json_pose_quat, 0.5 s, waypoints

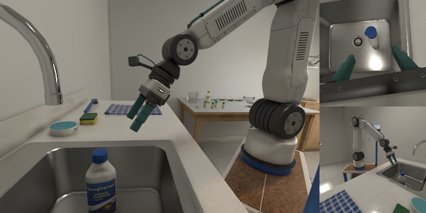R 541 395 1041, 32 44 -84, 81 -59 0, 85. Camera 240 673 1183, 59 -77 -24, -79 -61 4
{"arm": {"position": [0.541, 0.395, 1.041], "rotation": [0.129, -0.854, -0.437, -0.252], "gripper": 0.085}}

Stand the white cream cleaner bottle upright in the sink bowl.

{"arm": {"position": [0.540, 0.394, 1.043], "rotation": [0.128, -0.855, -0.437, -0.250]}}
